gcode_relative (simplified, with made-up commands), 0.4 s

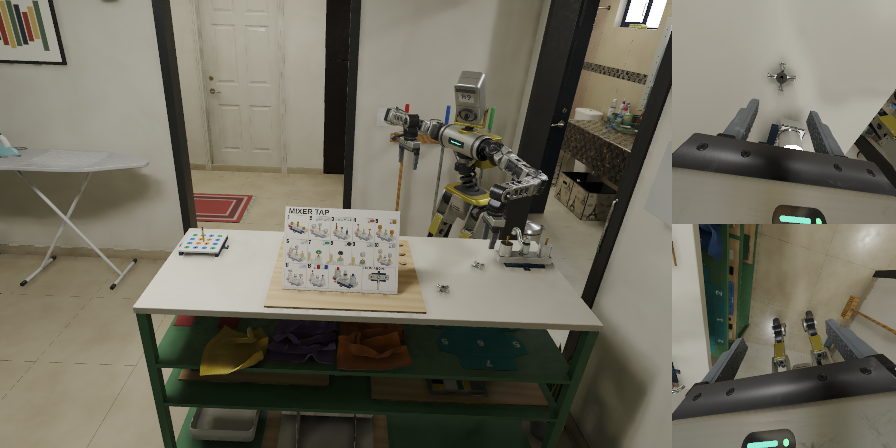R 404 7 263, 0 0 -100, 0 -100 0, 110. L 393 586 116, 2 -2 -100, -41 -91 1, 67. Base. Camera 1630 1687 927, -40 -80 -44, -90 44 3

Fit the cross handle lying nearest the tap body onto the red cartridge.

T2 G91 G1 X21.5 Y-1.7 Z-24.2 A0.7 B1.0 C6.6 S67.4
